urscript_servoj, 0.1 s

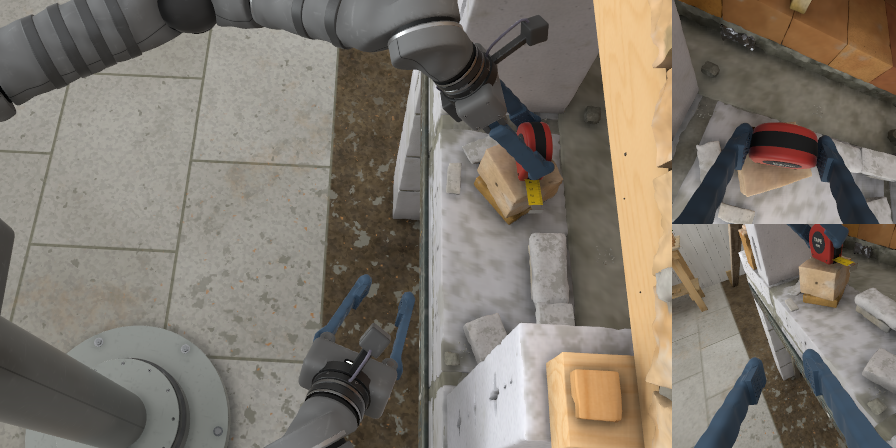R joints 63 31 -51 101 -119 67 -27, 614 27 1104, 35 79 -50, 91 -41 0, 42. L joints 90 32 -70 65 -134 78 16, 819 229 1137, 66 -16 -73, 1 -97 23, 68. Camera 547 -218 1934, 1 39 -92, 100 -1 0
servoj([1.1018, 0.5414, -0.8835, 1.7696, -2.0843, 1.1754, -0.4770]) # right
rq_move(169) # right
servoj([1.5660, 0.5565, -1.2290, 1.1302, -2.3381, 1.3694, 0.2710]) # left
rq_move(115) # left

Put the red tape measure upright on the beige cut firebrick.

servoj([1.5545, 0.5600, -1.2280, 1.1378, -2.3412, 1.3587, 0.2793]) # left
rq_move(134) # left
